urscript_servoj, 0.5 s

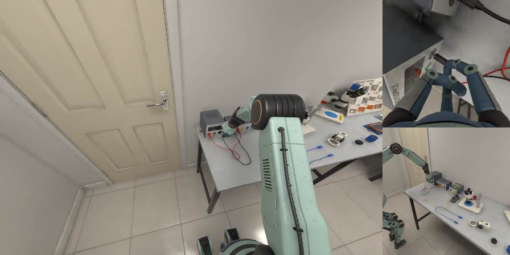R joints 19 45 82 30 33 142, 603 -161 819, 30 13 -94, -95 10 -29, 12, tips 0 27 97, 7 4 146, -5 6 146. Torso joints 247. Base. Camera 54 192 1498, 70 -16 -70, -22 -98 0
servoj([0.3343, 0.7919, 1.4331, 0.5287, 0.5724, 2.4766])
rq_move(233)
set_thumb([0.000, 0.027, 0.097])
set_index([0.007, 0.004, 0.146])
set_middle([-0.005, 0.006, 0.146])
set_torso([0.247])
set_base([0.000, 0.000, 0.0000])

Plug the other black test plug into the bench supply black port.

servoj([0.3321, 0.8061, 1.4030, 0.5172, 0.5848, 2.4929])
rq_move(255)
set_thumb([0.000, 0.027, 0.098])
set_index([-0.003, 0.002, 0.141])
set_middle([0.003, 0.003, 0.141])
set_base([0.000, 0.000, -0.0001])
